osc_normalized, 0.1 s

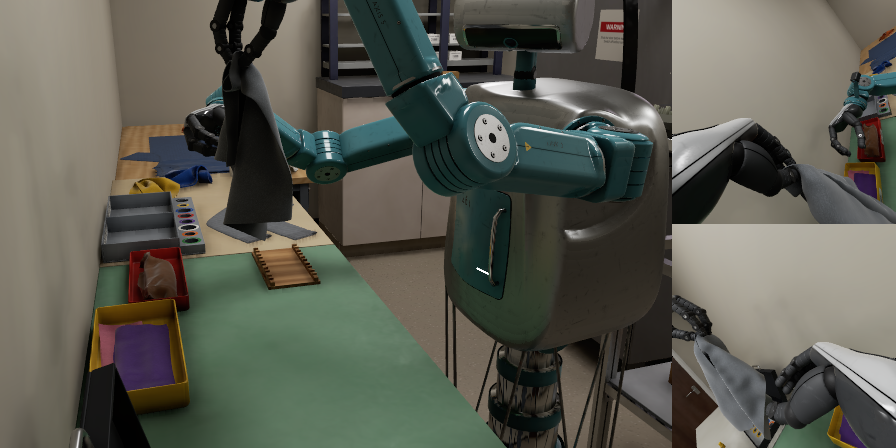R 573 -37 389, -33 91 -27, 94 34 1, 24, tips 15 27 124, 21 66 125, 4 66 126. L 570 118 533, 26 -27 -93, -65 66 -37, 0, tips 16 -40 123, 22 -54 125, 4 -53 124. Base. Camera 701 1020 589, -27 -91 -31, -96 28 0

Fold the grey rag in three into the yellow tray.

[-0.014, 0.015, -0.105, 0.089, 0.024, -0.031, 0.50, 0.000, 0.000, 0.000, 0.000, 0.000, 0.000, 0.000, 0.000, 0.000, 0.000, 0.000, 0.000, 0.000, 0.000, 0.000, 1.00, 0.000, 0.000, 0.000, 0.000, 0.000, 0.000, 0.000, 0.000, 0.000, 0.000, 0.000, 0.000]
